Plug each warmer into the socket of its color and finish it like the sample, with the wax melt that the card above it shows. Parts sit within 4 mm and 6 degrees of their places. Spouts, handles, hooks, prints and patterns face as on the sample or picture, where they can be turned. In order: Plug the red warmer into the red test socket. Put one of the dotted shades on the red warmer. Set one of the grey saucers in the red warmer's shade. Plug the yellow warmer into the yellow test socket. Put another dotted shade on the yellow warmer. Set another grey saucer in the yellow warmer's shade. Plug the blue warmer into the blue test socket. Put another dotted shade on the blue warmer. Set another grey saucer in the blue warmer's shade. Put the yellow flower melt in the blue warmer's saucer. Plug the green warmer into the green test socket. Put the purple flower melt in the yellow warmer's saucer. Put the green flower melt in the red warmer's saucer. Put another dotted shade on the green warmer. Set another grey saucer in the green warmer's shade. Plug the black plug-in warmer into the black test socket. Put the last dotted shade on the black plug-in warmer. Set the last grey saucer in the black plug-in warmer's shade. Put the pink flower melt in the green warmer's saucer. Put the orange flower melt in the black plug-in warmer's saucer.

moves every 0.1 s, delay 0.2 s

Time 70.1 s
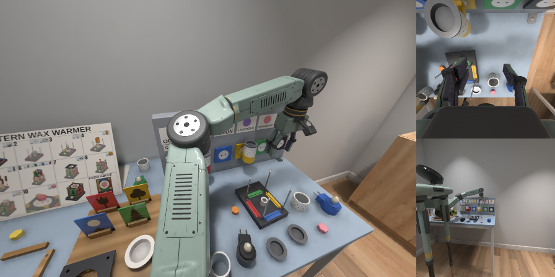C530 R568576360498600508595500530072e490540324

R543522471502502500500
R543522471
R542522471501501500500
R542523472502501500500
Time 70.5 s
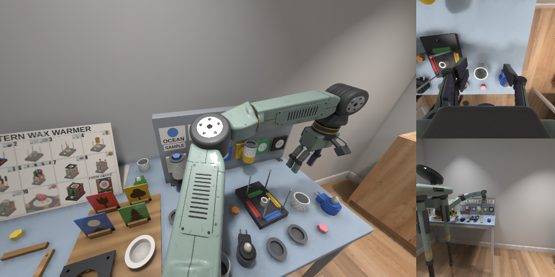C530 R586584348497599510596500528072e503542324

R542523472
R536520476501501500500
R529515480
R518509488
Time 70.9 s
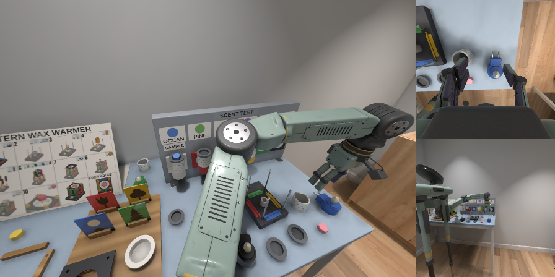C530 R606595335496599513596500527072e518546323

hold
hold
R499500500
R500500500
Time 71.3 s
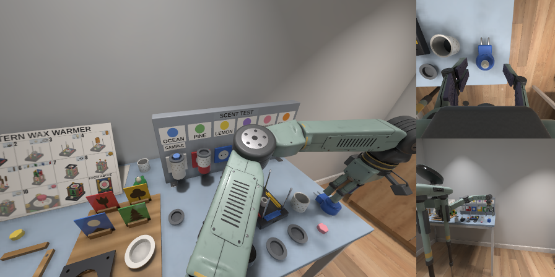C530 R614599330496599513597500526072e527548321

hold
hold
hold
R500515500500500500496
R499529500e498508505
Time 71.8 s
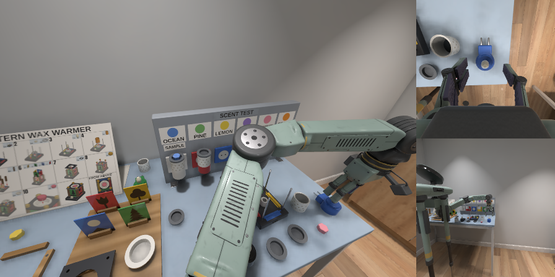C530 R614599330496599513597500526072e526548321

R499539501
R499538501
R500531500
R500519500
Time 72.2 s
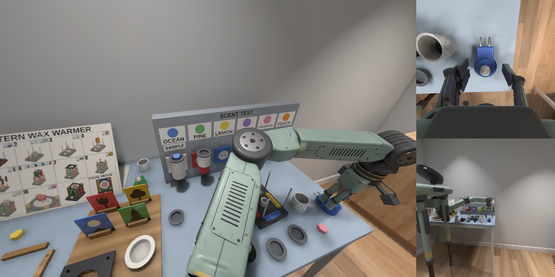C530 R614611330496599513597500526068e526551323

R500508499
hold
R500500500
hold
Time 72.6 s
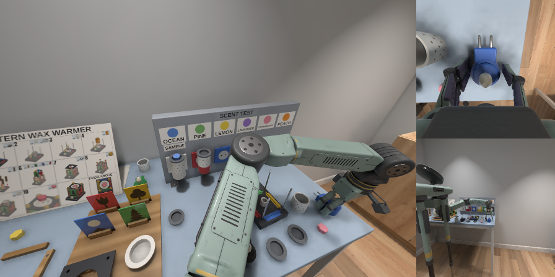C530 R614618330496599513597500526068e526556324

R500500500500500500475
hold
hold
hold
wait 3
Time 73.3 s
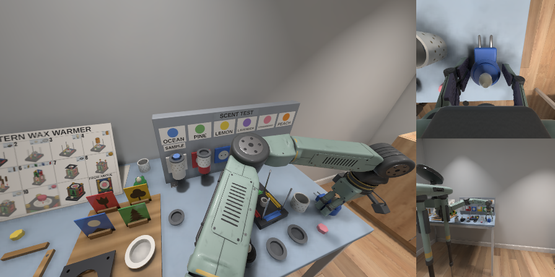C530 R614618330496599513597500526066e526556324

hold
hold
hold
R500500500500500500490
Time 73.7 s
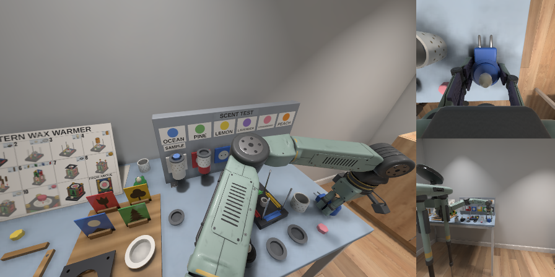C530 R614618330496599513597500526051e525556324

hold
R500498500
R499489501
R496478502
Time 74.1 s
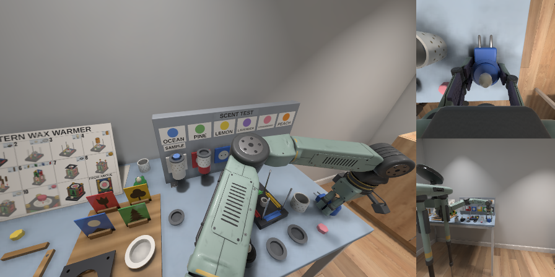C530 R614618330496599513597500526050e525556324

R487466504
R477458508501499500500
R467458511
R461461512e465492506
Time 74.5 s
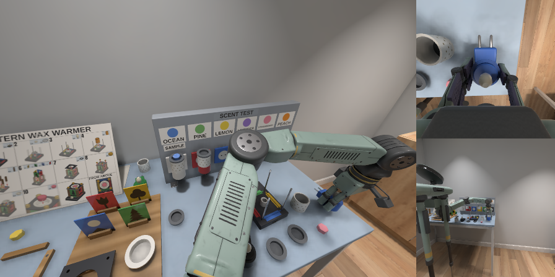C530 R613612330497599513597500526050e523552324

R457466513499499501500e463497507
R456469514
R455470514
R452471514
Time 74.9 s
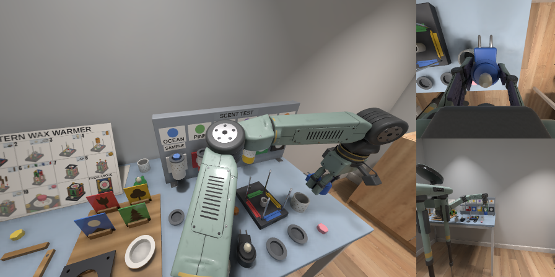C530 R596594335497599514596499527050e509547325

R450475513500499500500
R450479513
R448484513
R446490514500499501500
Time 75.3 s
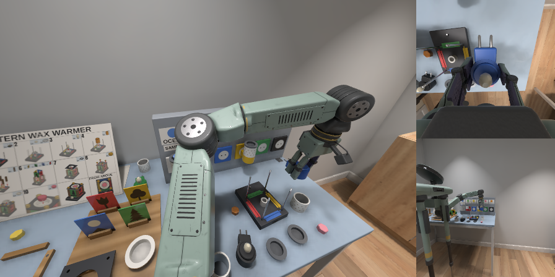C530 R577582341497599514596499528050e491542324

R446500515
R446508516
R449517516499499501500
R452524516e459513488
